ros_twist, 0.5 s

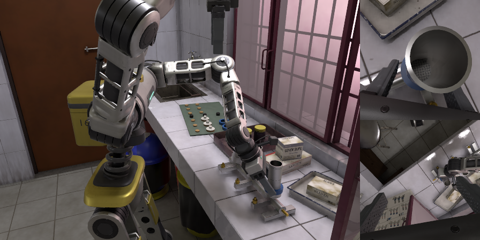R 303 -157 1396, 0 0 -100, 0 100 0, 110. L 495 -36 915, 55 -11 -83, -20 -98 0, 66. Base. Camera 267 -850 1506, -7 91 -40, 100 6 -4

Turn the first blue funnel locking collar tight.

right_twist: {linear: {x: 0.000, y: 0.000, z: 0.000}, angular: {x: 0.00, y: 0.00, z: 0.00}}
right_gripper: {position: 0.110}
left_twist: {linear: {x: 0.003, y: -0.011, z: 0.001}, angular: {x: 0.00, y: 0.00, z: 1.71}}
left_gripper: {position: 0.067}
cmd_vel: {linear: {x: 0.000, y: 0.000}, angular: {z: 0.000}}
